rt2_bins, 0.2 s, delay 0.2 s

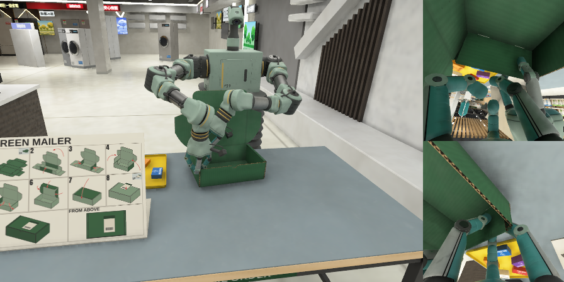R 561 -258 60, -19 0 -98, 39 -92 -7, 13, tips 0 -13 149, -2 11 145, -18 7 143. L 500 -252 117, 8 -61 -79, 64 64 -43, 9, tips 0 0 147, 16 -10 108, -16 -10 108. Base. Camera 1437 -387 553, -90 18 -39, 19 98 2

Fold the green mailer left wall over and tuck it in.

0 128 128 128 128 128 128 228 128 128 128 128 128 128 128 128 128 128 128 123 128 128 128 238 128 128 128 128 128 128 128 128 128 128 128 128
